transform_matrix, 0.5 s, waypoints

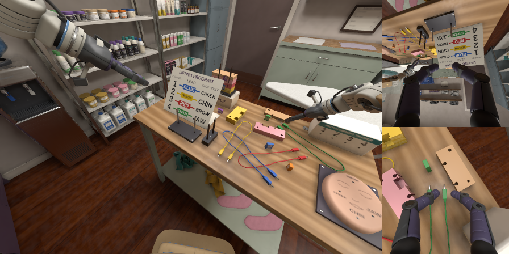R 660 -399 53, 50 27 -83, 47 -88 0, 22, tips 0 -20 146, 0 19 147. L 471 215 293, 52 -49 -70, 68 73 0, 27, tips 0 22 146, 0 -21 146. Base. Camera 114 12 459, 72 11 -69, 14 -99 0
right matrix: 0.728 0.475 0.495 0.660 0.392 -0.880 0.268 -0.399 0.563 -0.001 -0.826 0.053; gripper: 0.022; thumb: 0.000 -0.020 0.146; index: 0.000 0.019 0.147
left matrix: -0.513 0.680 0.524 0.471 0.473 0.733 -0.489 0.215 -0.716 -0.003 -0.698 0.293; gripper: 0.027; thumb: 0.000 0.022 0.146; index: 0.000 -0.021 0.146
base: 0.000 0.000 0.000

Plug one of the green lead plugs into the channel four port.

right matrix: 0.707 0.510 0.490 0.659 0.419 -0.860 0.290 -0.398 0.570 0.001 -0.822 0.013; index: 0.000 0.019 0.146
left matrix: -0.513 0.680 0.524 0.471 0.473 0.733 -0.489 0.216 -0.716 -0.003 -0.698 0.293; index: 0.000 -0.022 0.147
